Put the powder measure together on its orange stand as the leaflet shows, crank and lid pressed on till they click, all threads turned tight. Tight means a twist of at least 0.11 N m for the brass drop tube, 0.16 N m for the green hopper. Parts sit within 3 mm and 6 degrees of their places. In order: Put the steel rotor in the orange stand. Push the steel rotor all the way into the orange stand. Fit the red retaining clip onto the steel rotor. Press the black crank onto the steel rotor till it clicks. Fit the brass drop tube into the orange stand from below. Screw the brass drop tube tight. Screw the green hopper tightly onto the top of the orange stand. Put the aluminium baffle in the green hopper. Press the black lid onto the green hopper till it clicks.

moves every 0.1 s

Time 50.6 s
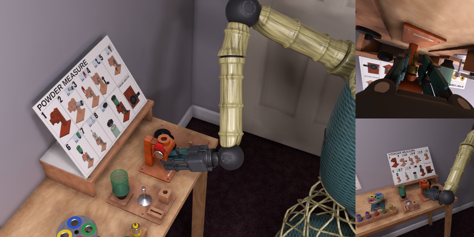C545 R490817519413538530468500405029e551710588

R502502495501520500500
R502502496501517500500
R502501497501512500500
R500501497
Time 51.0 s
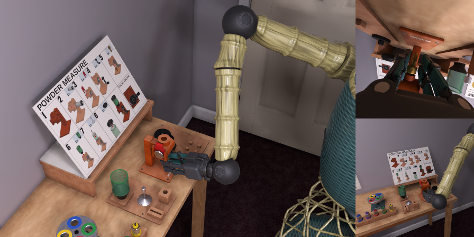C545 R490818517421537549448501415029e548715577

R497501497
R492501500e498505503
R487502504500500500500
R484503507
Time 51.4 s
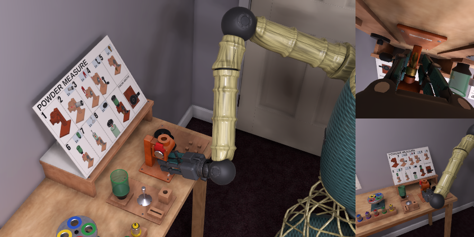C545 R487818519422537550446501416030e547717578

R485503507
R492501507
R501500507
R509499502
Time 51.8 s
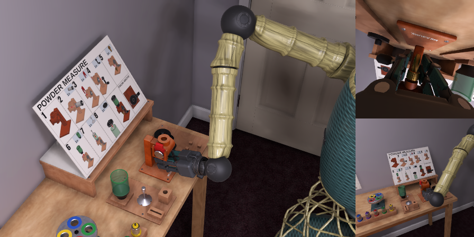C545 R485819521421537549447501415030e547716580

R513498495
R515498492
R515497492
R507498492
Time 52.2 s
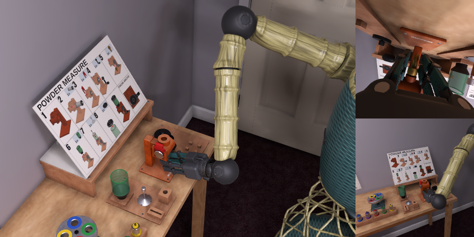C545 R490818518421537549447501415029e548715578

R499499493
R492501498
R487502504
R484502507
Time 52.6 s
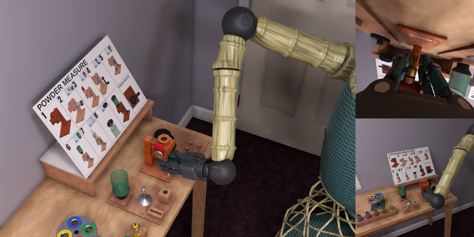C545 R487818519422537550446501416030e547716577

R485502507
R493501507
R501500507e501500510
R508499502
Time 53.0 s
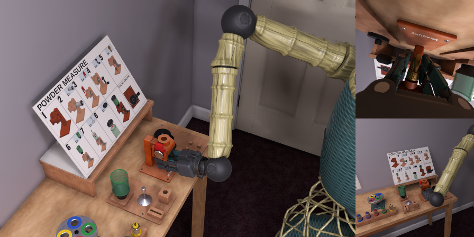C545 R485818522421537549447501415030e547716580

R513499495
R516498492
R515498492
R507498492
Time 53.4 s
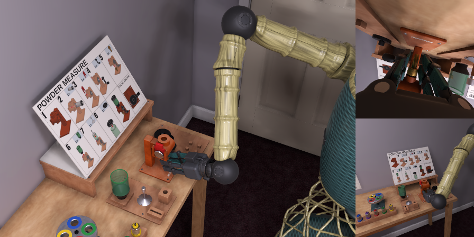C545 R490818518421537549447501415029e548715578

R499499492
R492501498
R487502504
R484502507
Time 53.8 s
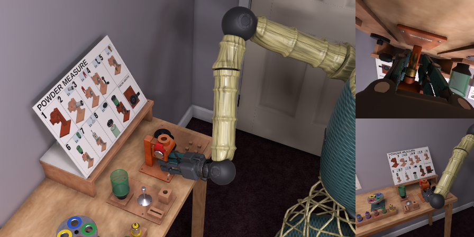C545 R487818519422537550446501416030e547716577

R485502507
R493501507
R501500507
R508499502e500500505
